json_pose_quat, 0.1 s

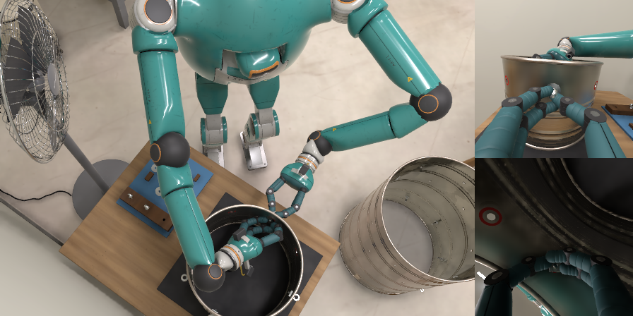R 552 -6 129, -50 75 -43, -42 -64 -64, 1, tips 0 -11 131, 12 -2 125, -12 15 131. L 525 5 129, 74 -67 0, -67 -74 2, 0, tips 0 5 144, 12 -9 147, -12 1 143. Base. Camera 782 -178 1253, -35 9 -93, 15 99 4
{"right": {"position": [0.552, -0.006, 0.129], "rotation": [0.413, -0.841, 0.086, 0.338], "gripper": 0.001, "thumb": [0.000, -0.011, 0.131], "index": [0.012, -0.002, 0.125], "middle": [-0.012, 0.015, 0.131]}, "left": {"position": [0.525, 0.005, 0.129], "rotation": [0.260, 0.662, -0.249, 0.658], "gripper": 0.000, "thumb": [0.000, 0.005, 0.144], "index": [0.012, -0.009, 0.147], "middle": [-0.012, 0.001, 0.143]}, "base": [0.000, 0.000, 0.000]}

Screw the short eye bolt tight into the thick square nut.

{"right": {"position": [0.551, -0.006, 0.128], "rotation": [0.413, -0.841, 0.087, 0.338], "gripper": 0.000, "thumb": [0.000, 0.006, 0.117], "index": [0.012, -0.005, 0.123], "middle": [-0.012, -0.004, 0.121]}, "left": {"position": [0.527, 0.004, 0.132], "rotation": [0.179, 0.625, -0.331, 0.684], "thumb": [0.000, -0.015, 0.132], "index": [0.012, 0.016, 0.134], "middle": [-0.012, 0.012, 0.137]}}
